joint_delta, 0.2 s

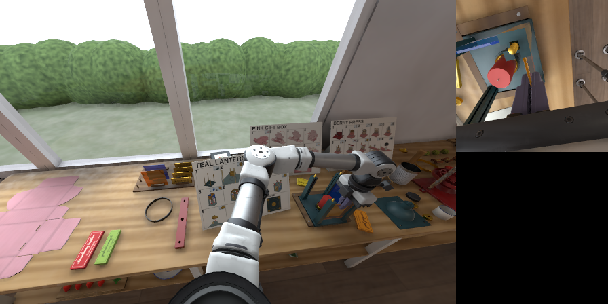R joints 17 92 92 85 88 89 -12, 534 -500 132, 0 0 -100, -100 0 0, 2. Torso joints 671. Base. Head -7 39. Camera 255 -10 674, 77 -9 -63, -12 -99 0

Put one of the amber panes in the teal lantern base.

R500491508499509490500498 B500500500 E499500
